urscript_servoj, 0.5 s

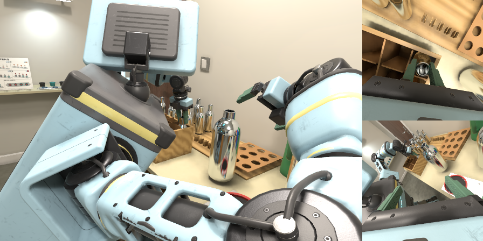R joints 149 58 -88 107 -27 62 -10, 437 -123 392, -6 88 -48, 84 -21 -50, 110. L joints 51 118 -17 130 100 -71 69, 373 460 172, 19 13 -97, 61 -79 1, 31. Torso joints 336. Base. Camera 127 -632 542, 20 93 -32, 98 -19 8
servoj([2.6007, 1.0106, -1.5378, 1.8703, -0.4782, 1.0781, -0.1698]) # right
rq_move(0) # right
servoj([0.8857, 2.0525, -0.3037, 2.2662, 1.7457, -1.2341, 1.2119]) # left
rq_move(183) # left
set_torso([0.336])
set_base([0.000, 0.000, 0.0000])

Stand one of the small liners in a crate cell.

servoj([0.8808, 2.0500, -0.3063, 2.2690, 1.7371, -1.2301, 1.2170]) # left
rq_move(143) # left
set_base([0.000, 0.000, -0.0001])
